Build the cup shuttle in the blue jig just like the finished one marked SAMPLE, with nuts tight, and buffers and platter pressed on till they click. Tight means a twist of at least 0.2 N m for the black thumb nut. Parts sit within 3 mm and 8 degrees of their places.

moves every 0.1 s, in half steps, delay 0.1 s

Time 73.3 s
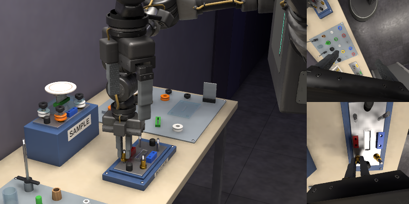C524 R483669540500600500597500475013e508571588 L491582438500600500548500413110e530501391

R500512500
R500510500
hold
hold
R501502502500500500510
R501502502500500500509
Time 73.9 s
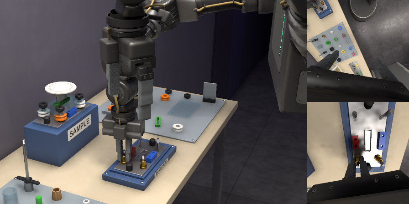C524 R482671540500600500597500475013e508573587 L491582438500600500548500413110e530501391

hold
hold
R500496500
R500484500
R501466502e496470506
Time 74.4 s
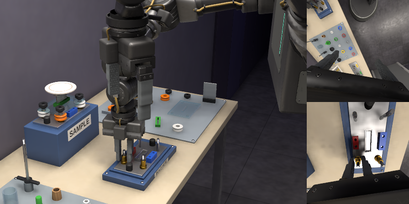C524 R482672540500600500597500475022e508573587 L491582438500600500548500413110e530501391

R503446521
R506434543500500500507
R514452575
R518478599
R519498614
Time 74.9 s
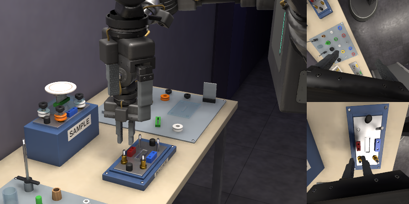C524 R484659550500600500597500475028e509563602 L491583438500600501548500413110e530501391

R519508614e532492595
R520512612
R520512612
R518510613
R520510614
